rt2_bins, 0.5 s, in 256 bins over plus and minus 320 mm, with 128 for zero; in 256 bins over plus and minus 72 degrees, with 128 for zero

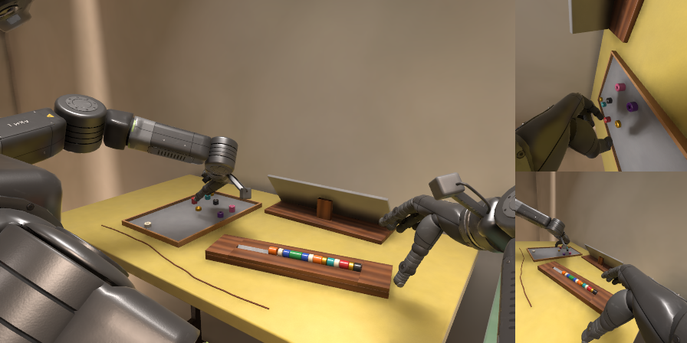R 546 -293 134, 1 58 -81, 81 47 35, 96, tips 15 -12 123, 21 106 124, 4 106 125, -13 107 122, -28 104 102. L 694 276 61, -13 70 -70, -98 -18 0, 22, tips 15 -21 124, 15 -72 125, 6 -44 74, -10 -40 66, -21 -39 59. Base. Camera -7 -450 407, 76 59 -27, 61 -79 0

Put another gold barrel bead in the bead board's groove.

0 128 128 128 128 128 128 0 128 128 128 128 128 128 128 128 128 128 128 128 128 128 128 131 136 120 137 131 128 198 128 128 128 128 128 128 128 128 128 128 128 128 128 128 128 128 128 128
